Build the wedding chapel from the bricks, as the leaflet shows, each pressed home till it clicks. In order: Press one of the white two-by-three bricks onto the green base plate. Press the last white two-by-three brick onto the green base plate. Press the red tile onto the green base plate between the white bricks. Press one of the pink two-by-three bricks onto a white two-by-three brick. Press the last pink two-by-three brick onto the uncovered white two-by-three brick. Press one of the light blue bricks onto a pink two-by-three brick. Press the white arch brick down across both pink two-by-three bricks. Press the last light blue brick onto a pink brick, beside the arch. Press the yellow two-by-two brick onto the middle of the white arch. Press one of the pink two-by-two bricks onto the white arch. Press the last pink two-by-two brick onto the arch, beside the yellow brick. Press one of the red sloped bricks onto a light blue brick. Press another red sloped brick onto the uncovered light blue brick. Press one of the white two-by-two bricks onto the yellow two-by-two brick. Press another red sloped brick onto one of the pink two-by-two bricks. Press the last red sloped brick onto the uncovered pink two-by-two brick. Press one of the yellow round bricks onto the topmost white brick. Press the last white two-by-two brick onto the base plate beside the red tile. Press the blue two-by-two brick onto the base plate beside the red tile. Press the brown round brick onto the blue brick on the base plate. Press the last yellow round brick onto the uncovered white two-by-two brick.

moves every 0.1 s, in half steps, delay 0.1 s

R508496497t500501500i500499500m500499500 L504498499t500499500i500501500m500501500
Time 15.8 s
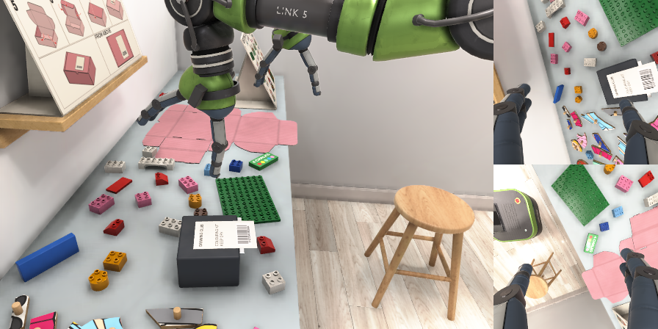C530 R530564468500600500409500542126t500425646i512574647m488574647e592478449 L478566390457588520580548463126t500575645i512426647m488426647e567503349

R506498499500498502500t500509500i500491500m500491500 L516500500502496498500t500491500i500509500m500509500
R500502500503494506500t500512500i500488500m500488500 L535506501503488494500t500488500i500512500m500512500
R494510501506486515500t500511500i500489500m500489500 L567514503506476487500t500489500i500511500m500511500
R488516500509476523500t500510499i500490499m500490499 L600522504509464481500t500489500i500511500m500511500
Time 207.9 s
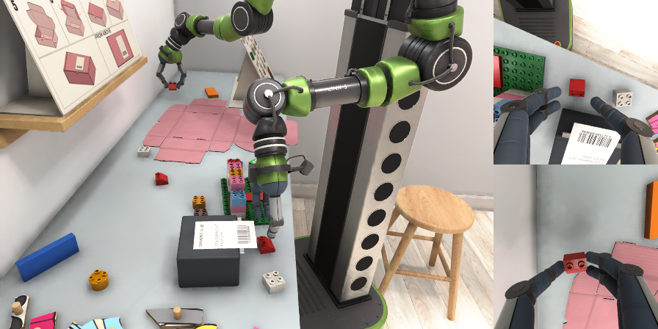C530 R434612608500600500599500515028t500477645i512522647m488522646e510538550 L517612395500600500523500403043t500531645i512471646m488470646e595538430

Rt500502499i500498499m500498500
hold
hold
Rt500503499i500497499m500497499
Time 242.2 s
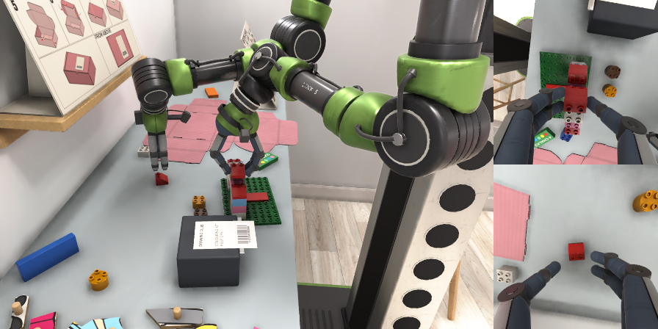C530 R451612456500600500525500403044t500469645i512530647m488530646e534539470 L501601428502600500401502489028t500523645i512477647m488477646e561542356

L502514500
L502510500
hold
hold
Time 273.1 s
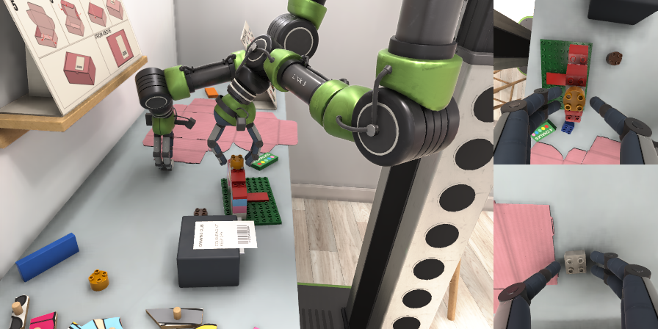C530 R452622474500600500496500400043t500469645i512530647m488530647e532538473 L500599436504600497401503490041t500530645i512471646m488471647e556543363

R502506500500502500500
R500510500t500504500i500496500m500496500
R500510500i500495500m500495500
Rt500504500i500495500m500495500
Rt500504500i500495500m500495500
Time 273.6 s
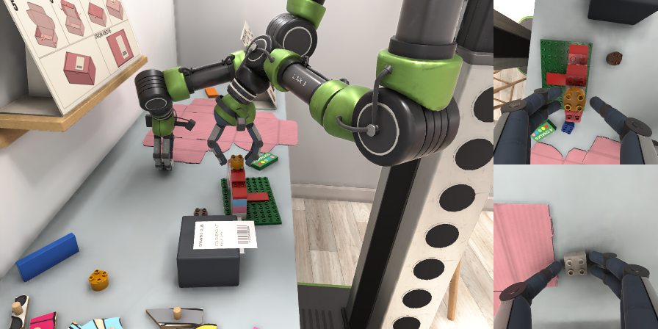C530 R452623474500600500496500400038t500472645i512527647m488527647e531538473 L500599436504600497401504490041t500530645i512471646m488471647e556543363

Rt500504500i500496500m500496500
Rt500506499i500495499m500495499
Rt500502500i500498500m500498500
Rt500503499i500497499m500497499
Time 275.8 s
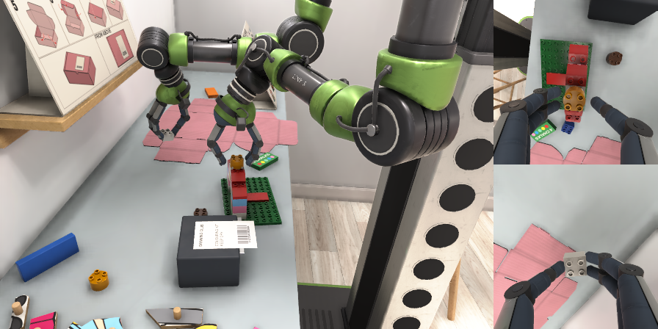C530 R450603481474596497417476449027t500477645i512522646m488521646e537540478 L500599436504600497401504490044t500531645i512471646m488470647e556543363

R476484515477586521500 L502460500503496505500
R483484512476588517500 L503446505503478507500
R490484510475588513500 L503444513503454507500
R498486510472588506500 L504458519501432504500
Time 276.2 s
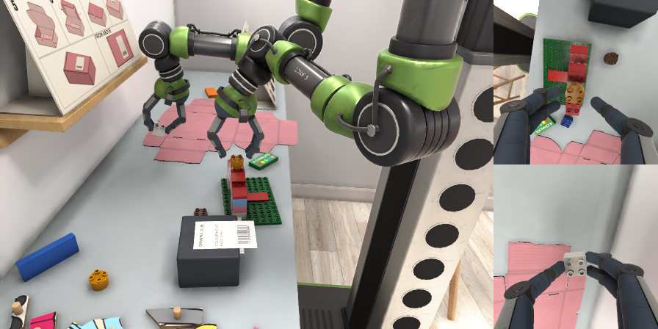C530 R447601483463593501407463497027t500477645i512522646m488521646e537540480 L500592437501600499402501481044t500531645i512471646m488470647e556543364

R504486509471588500500 L504474526502418502500
R513484507470588495500 L502490529502414502500
R521482505472588489500 L495498538505412503500
R532482505473586485500 L477502563517416506500
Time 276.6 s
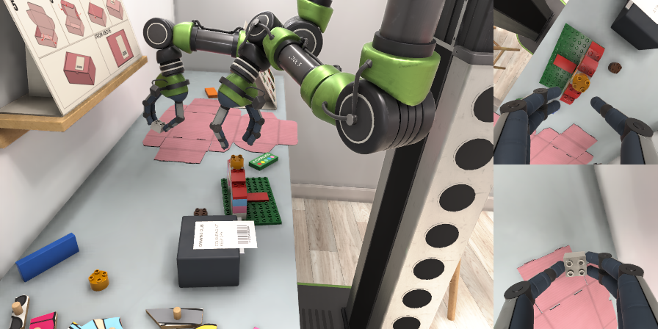C530 R448599485465594504418467546027t500477645i512522646m488521646e539540482 L500589442499600501421500439044t500531645i512471646m488470647e551543374

R540480503472586479500 L461506588530420511500
R552480504473586475500 L452508602540422511500
R561476504476584470500 L452508602543422508500
R569476504479580466500 L460508593545420502500
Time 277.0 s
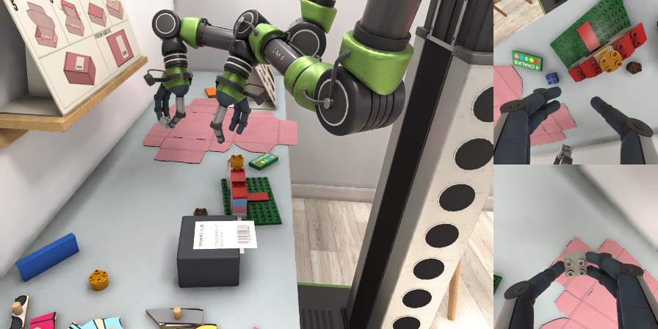C530 R455596486479598503446486583027t500477645i512522646m488521646e542541483 L494590457490598517454511412044t500531645i512471646m488470647e545541386

R575476503483574465500 L467506583544420496500
R567480501488562471500 L476506570541420491500
R555484500493546476500 L484504560538420486500
R535490498497528485500 L491504549535418481500
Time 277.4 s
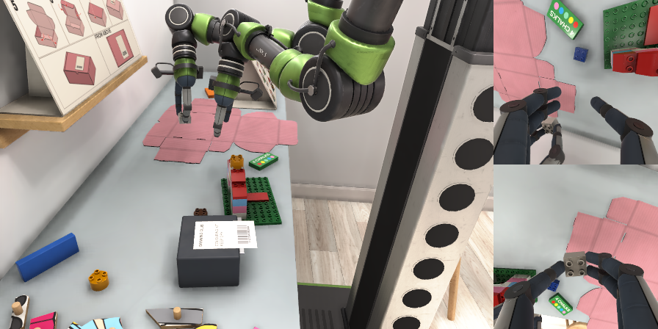C530 R466592486496600500479499598027t500477645i512522646m488521646e548542483 L489591470482593533496533406044t500531645i512471646m488470647e541539392

L495502540532416479500
L502502529526416475500
L507500522521416472500
R502498498 L513500515515416469500
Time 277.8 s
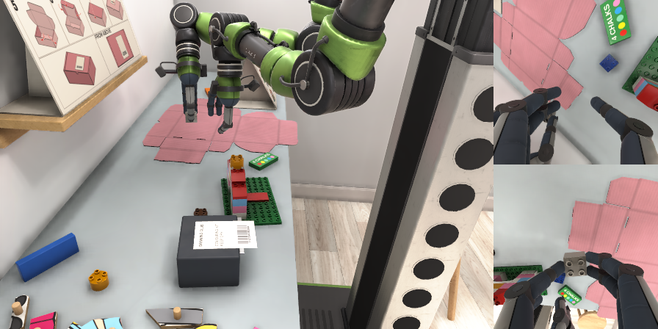C530 R468592486500600500485500599027t500477645i512522646m488521646e549542482 L488592476477590538537544418044t500531645i512471646m488470647e539539394

L517500508510418465500
L521500497505418462500
L525500487499418461500
L532500479493418459500
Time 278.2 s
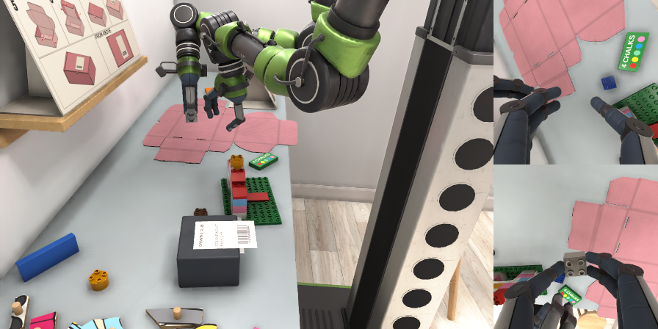C530 R468592486500600500485500599027t500477645i512522646m488521646e549542482 L491592477479593531581535452044t500531645i512471646m488470647e536538395

L535500471487420460500
L538502459480422461500
L542504450474424461500
L543508448471424465500
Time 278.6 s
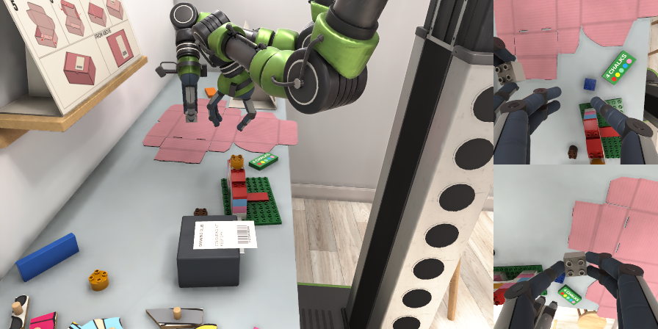C530 R468592486500600500484500599027t500477645i512522646m488521646e549542482 L497593471489598515599512490044t500531645i512471646m488470647e536538394

L539512454472422471500
L526518475480418481500
L515524499490414490500
L504530517497410495500
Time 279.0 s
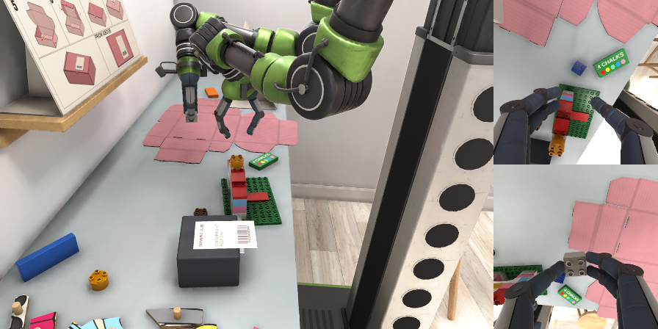C530 R468592486500600500484500599027t500477645i512522646m488521646e549542482 L502595466499600500594501534044t500531645i512471646m488470647e537539391

L499532524500410498500
L496534528500410500500
L496536528502410500500
L496536528502414500500
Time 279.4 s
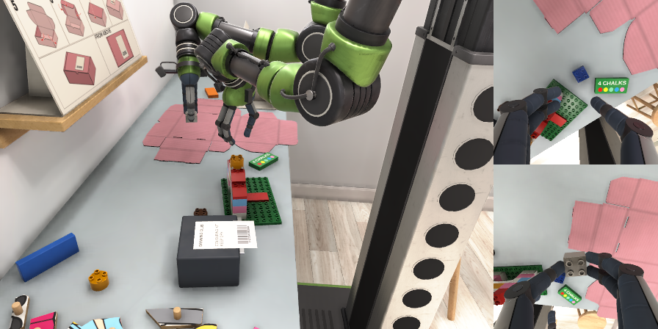C530 R468592486500600500484500599027t500477645i512522646m488521646e549542482 L501601470500600499566501575044t500531645i512471646m488470647e540540388

L496534526502418502500
L497528520502432500500
L498522516502448500500
L500520508502470500500
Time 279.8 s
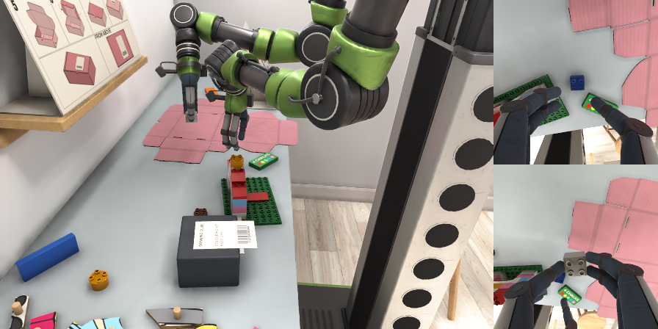C530 R468592486500600500484500599027t500477645i512522646m488521646e549542482 L500606474501600499531500595044t500531645i512471646m488470647e542541386

L501520504
L502520500
L502516498500498502500
L500510498
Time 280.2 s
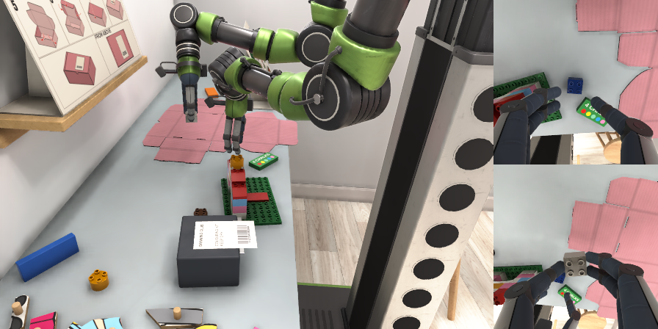C530 R468592486500600500484500599027t500477645i512522646m488521646e549542482 L500610475500600500525500597044t500531645i512471646m488470647e542541386

L500506498
hold
hold
hold
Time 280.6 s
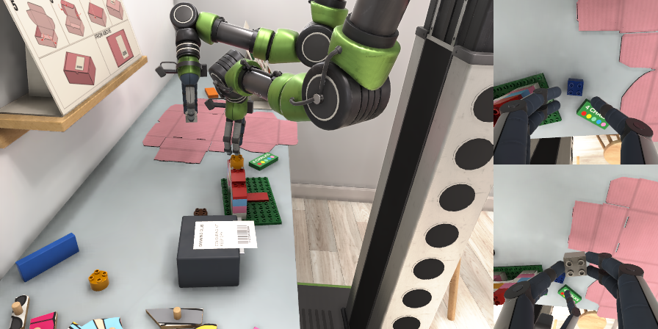C530 R468592486500600500484500599027t500477645i512522646m488521646e549542482 L500610475500600499525501597044t500531645i512471646m488470647e542541386

L503518497
L503536495
L503552495
L501554496
L501554496
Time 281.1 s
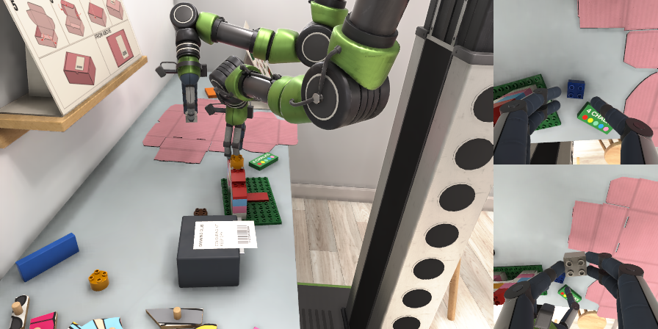C530 R468592486500600500484500599027t500477645i512522646m488521646e549542482 L500615474500600499525501597044t500531645i512471646m488470647e542541387

L501548496
L502532498
L502516498
hold
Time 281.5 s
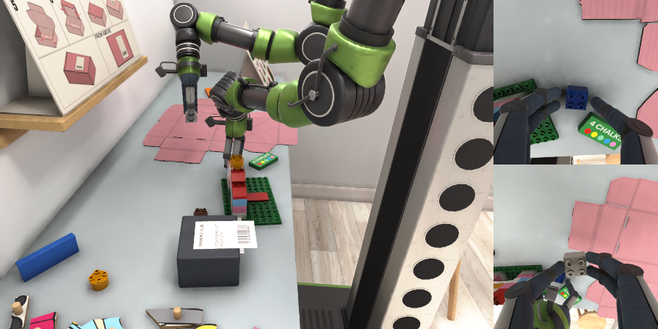C530 R468592486500600500484500599027t500477645i512522646m488521646e549542482 L500623474500600499525501597044t500531645i512471646m488470647e541540389

Lt500496500i500503500m500504500
Lt500495500i500504500m500505500
Lt500495500m500505500
Lt500495500i500504500m500505500
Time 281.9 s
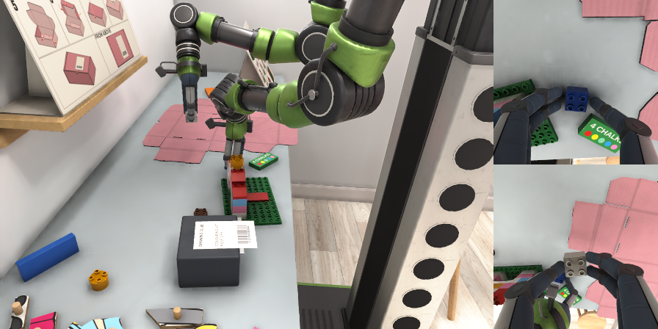C530 R468592486500600500484500599027t500477645i512522646m488521646e549542482 L500624474500600499525501597037t500527645i512473646m488473647e541540389

Lt500496500i500504500m500504500
Lt500499500i500501501m500501500
Lt500495499i500503500m500504499
Lt500490496i500507498m500508497
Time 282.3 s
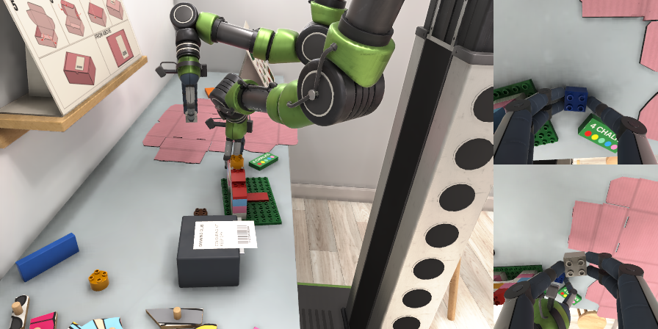C530 R468592486500600500484500599027t500477645i512522646m488521646e549542482 L500624474500600499525501597031t500524646i512476647m488477647e541540389

Lt500487495i500509497m500510497
Lt500490497i500508498m500509498
hold
hold
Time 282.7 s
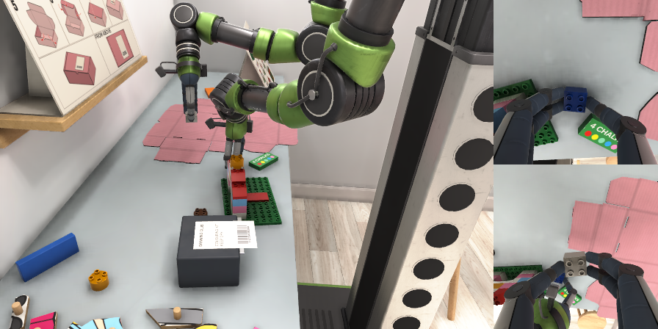C530 R468592486500600500484500599027t500477645i512522646m488521646e549542482 L500624474500600499525501597027t500521644i512477646m488478646e541540389

L500480498t500492498i500507498
L504460499m500508498
L515432495500496500500t500493498i500506498m500507498
R505498497 L535416490500488500500
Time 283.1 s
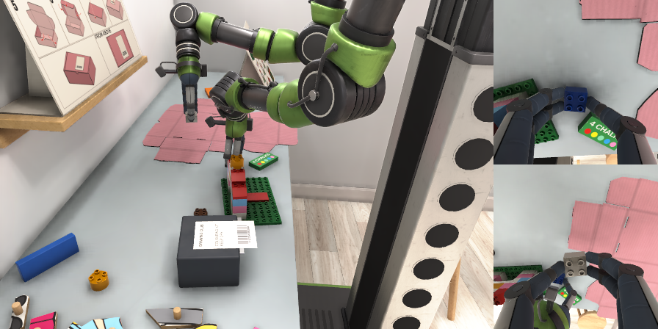C530 R468592486500600500484500599027t500477645i512522646m488521646e549542482 L500620474500600500525500597027t500522645i512477646m488478646e542541387

R517500489 L566422470500474500500t500494499i500505499m500506499
R536504479 L590440447500460500500
R564510463500498500500 L587464409500456500500i500504499
R590516449 L563478379500458500500
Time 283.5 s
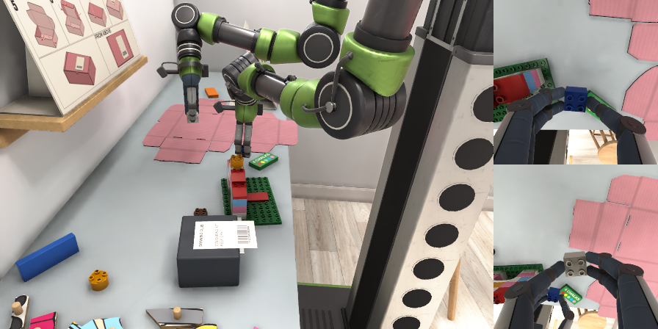C530 R471592485500600500484500599027t500477645i512522646m488521646e554543481 L510609469500600499510501599028t500522645i512477646m488478647e551543374

R611518437500496500500 L533488356502464500500t500495498i500503499m500505498
R623522430500496500500 L514494347500468500500t500496499m500504499
R630522427500494500500 L505496343500470500500t500497499i500502500m500503499
R632524424 L503496345500470500500t500496499i500503499m500504499
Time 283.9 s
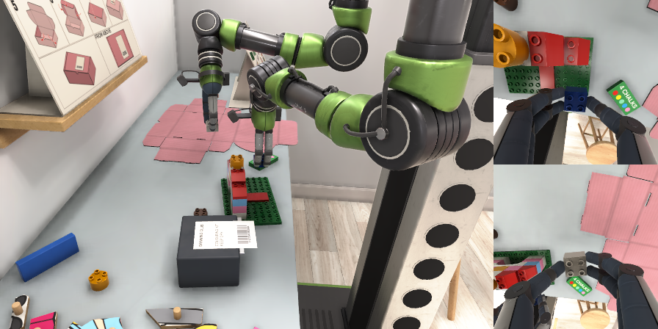C530 R488596475500600500483500598027t500477645i512522646m488521646e573542478 L516607447500600500490500599028t500522645i512477646m488478647e563541353

R629530419500498500500 L503496351500472500500
R622536415500504500500 L505498364498474500500
R606542414498508500500 L503498388498480500500
R589544418498512500500t500510497i500491497m500491497 L503500416498486502500
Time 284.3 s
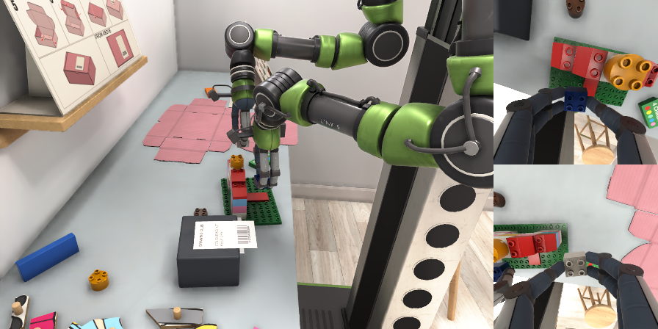C530 R508601462500600501482499598027t500477645i512522646m488521646e593537481 L516606423500600501475500597028t500522645i512477646m488478647e578535342

R565538431498512500500t500519493i500484495m500484495 L501500451498492502500t500495499m500505499
R545530449t500527488i500478491m500478491 L500500475
R526526469498506500500i500478491m500478492
R512524484i500478491
